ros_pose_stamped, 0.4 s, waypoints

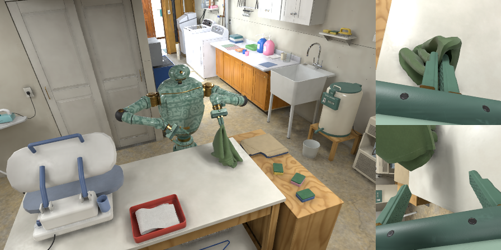R 451 -89 184, 34 72 -61, 32 -69 -64, 90. L 548 173 284, 70 -3 -72, -3 -100 1, 4. Base. Camera 1886 -350 1162, -84 18 -51, 25 96 -8
right_pose: {position: {x: 0.4505, y: -0.0891, z: 0.1844}, orientation: {x: -0.892, y: -0.083, z: -0.227, w: 0.382}}
right_gripper: {position: 0.0904}
left_pose: {position: {x: 0.5481, y: 0.1730, z: 0.2835}, orientation: {x: 0.927, y: -0.014, z: 0.376, w: 0.009}}
left_gripper: {position: 0.0041}
base: {forward: 0.0000, left: 0.0000, turn_left: 0.000}

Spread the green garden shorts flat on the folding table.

right_pose: {position: {x: 0.4496, y: -0.1077, z: 0.2032}, orientation: {x: -0.872, y: -0.040, z: -0.195, w: 0.448}}
left_pose: {position: {x: 0.5401, y: 0.1637, z: 0.3673}, orientation: {x: 0.910, y: -0.044, z: 0.411, w: 0.020}}
left_gripper: {position: 0.0000}
base: {forward: -0.0001, left: 0.0001, turn_left: 0.000}
